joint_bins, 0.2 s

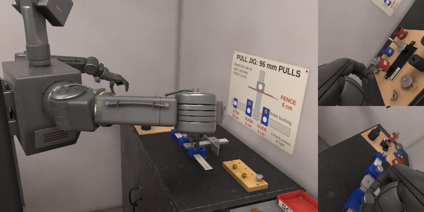R joints 99 54 -115 96 120 -41 -47, 527 -186 84, 3 0 -100, 31 95 1, 9, tips 13 24 105, 14 54 106, 6 37 54, -9 34 48, -18 34 44. L joints 99 90 -104 118 61 -37 18, 513 379 161, 32 12 -94, -90 36 -26, 53, tips 12 -6 104, 20 -72 105, 5 -72 106, -8 -34 56, -18 -33 50. Torso joints 767. Base. Camera -132 -866 561, 55 77 -33, 81 -58 2

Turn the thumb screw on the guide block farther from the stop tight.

128 128 128 128 128 128 128 50 125 124 128 130 132 128 128 128 129 128 128 129 128 128 129 128 128 128 128 128 128 128 169 128 128 128 128 128 128 128 128 128 128 128 128 128 128 128 128 128 128 128
